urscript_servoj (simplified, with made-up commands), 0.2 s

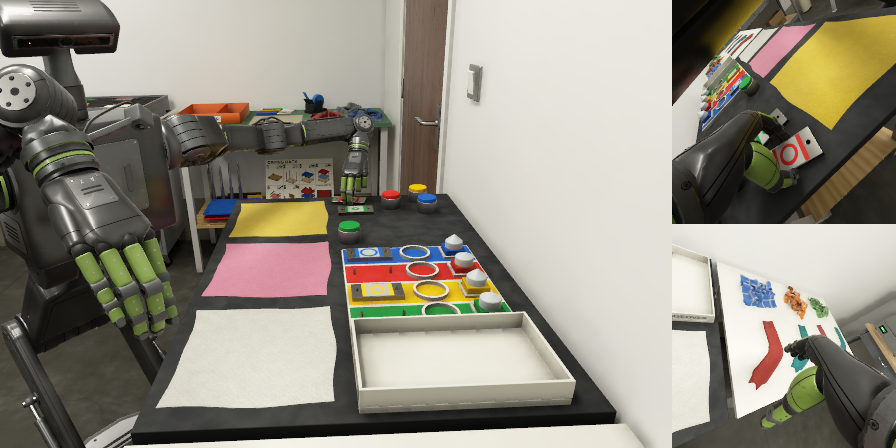R joints 95 41 -66 102 -113 96 -126, 527 -171 231, 0 0 -100, 100 0 0, 96, tips 15 -12 123, 21 106 124, 4 106 125, -13 107 122, -28 104 102. L joints -52 72 67 44 106 -112 -117, 137 691 16, 0 -3 -100, -47 88 -2, 45, tips 15 -16 124, 23 -76 125, 6 -76 125, -9 -40 60, -21 -39 54. Torso joints 346. Base. Camera 978 -369 494, -60 70 -38, 77 64 -2
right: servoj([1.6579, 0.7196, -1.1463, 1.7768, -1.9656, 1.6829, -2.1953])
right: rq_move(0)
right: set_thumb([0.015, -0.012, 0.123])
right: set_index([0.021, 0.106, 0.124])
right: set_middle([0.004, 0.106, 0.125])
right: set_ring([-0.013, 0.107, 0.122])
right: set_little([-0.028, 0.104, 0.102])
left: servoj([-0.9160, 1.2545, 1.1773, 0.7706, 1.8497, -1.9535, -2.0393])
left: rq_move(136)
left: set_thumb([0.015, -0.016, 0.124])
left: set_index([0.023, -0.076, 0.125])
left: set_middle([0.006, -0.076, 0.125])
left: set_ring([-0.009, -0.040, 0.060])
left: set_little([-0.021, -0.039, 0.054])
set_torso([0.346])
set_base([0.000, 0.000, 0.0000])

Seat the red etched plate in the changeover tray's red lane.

right: servoj([1.6572, 0.7216, -1.1458, 1.7775, -1.9652, 1.6821, -2.1959])
left: servoj([-0.9309, 1.2536, 1.2469, 0.7977, 1.8291, -1.9866, -2.0011])
left: rq_move(175)
left: set_thumb([0.017, -0.036, 0.121])
left: set_index([0.022, -0.065, 0.123])
left: set_middle([0.005, -0.065, 0.122])
left: set_ring([-0.009, -0.040, 0.057])
left: set_little([-0.021, -0.040, 0.053])
set_base([0.000, 0.000, -0.0001])
